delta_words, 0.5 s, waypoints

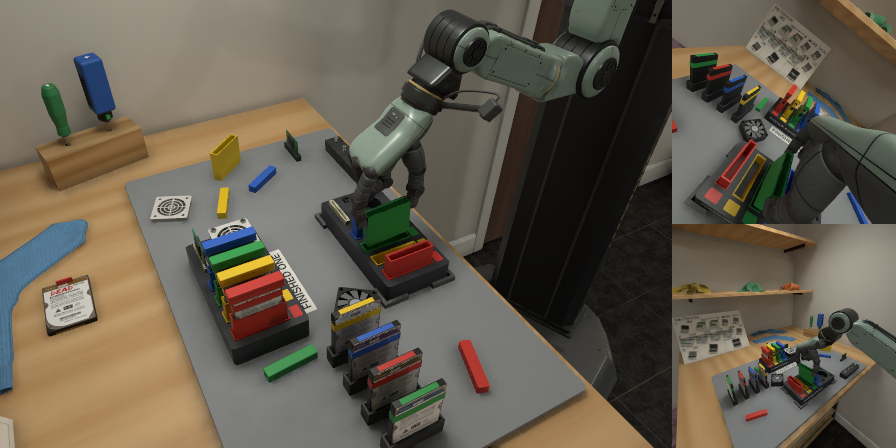R 80 532 659, 6 100 1, -88 6 -47, 47, tips 20 13 149, 19 103 150, 8 54 76, -13 52 68. Base. Camera 649, 0 65 76, 100 0 0

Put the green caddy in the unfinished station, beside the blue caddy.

R left 3 down 12 near 1 tipnear 1 tipleft 1 close 15t501520498i502479499m500499501r500500500
